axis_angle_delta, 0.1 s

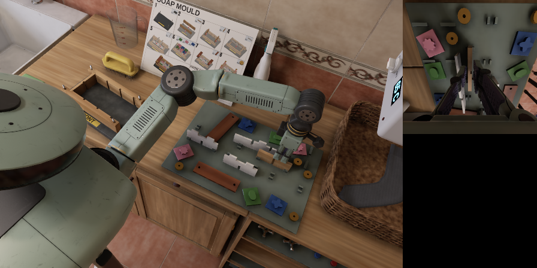R 667 -356 85, 0 0 -100, -99 -12 0, 15. Base. Camera 71 -371 911, 50 27 -82, 56 -82 7

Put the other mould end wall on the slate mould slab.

position: 0.1 -0.9 -0.3
